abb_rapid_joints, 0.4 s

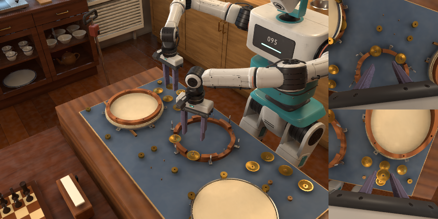R joints 112 61 -116 109 -82 81 -142, 427 -310 88, -1 0 -100, 12 -99 0, 49. L joints 103 6 -110 65 -71 78 -98, 544 21 89, 2 -1 -100, 45 -89 1, 64. Torso joints 384. Base. Camera 1104 763 953, -40 -67 -62, -84 54 -5
T_ROB_R: MoveAbsJ [112.3,61.4,-116.0,109.4,-81.9,81.3,-141.8], vmax, fine, tool0;
T_ROB_R: g_MoveTo 48.9;
T_ROB_L: MoveAbsJ [102.7,6.1,-109.9,65.5,-71.4,77.9,-97.5], vmax, fine, tool0;
T_ROB_L: g_MoveTo 64.5;
Set_torso [383.6];
Set_base [0.0,0.0,0.0];

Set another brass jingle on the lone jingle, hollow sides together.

T_ROB_R: MoveAbsJ [106.9,43.7,-111.5,97.9,-78.7,78.8,-144.8], vmax, fine, tool0;
T_ROB_R: g_MoveTo 43.0;
T_ROB_L: MoveAbsJ [106.1,22.5,-111.3,86.5,-73.8,75.8,-100.9], vmax, fine, tool0;
